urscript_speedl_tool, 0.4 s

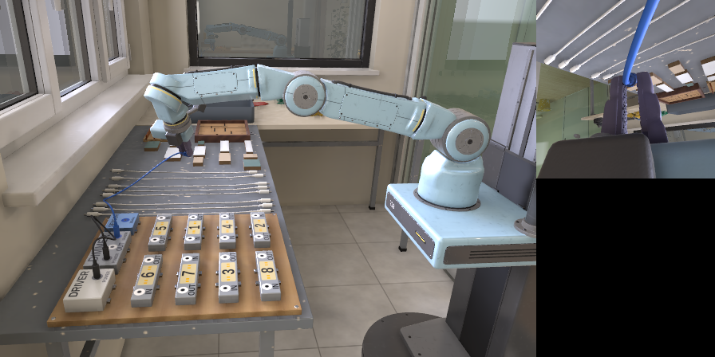R -210 358 1084, 15 89 43, -94 0 33, 10. Camera 500, 1 37 93, 100 -2 0

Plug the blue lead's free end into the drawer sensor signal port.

speedl(in_tool([0.128, -0.010, -0.114, 0.14, 1.01, 0.67]), a=5)
rq_move(254)
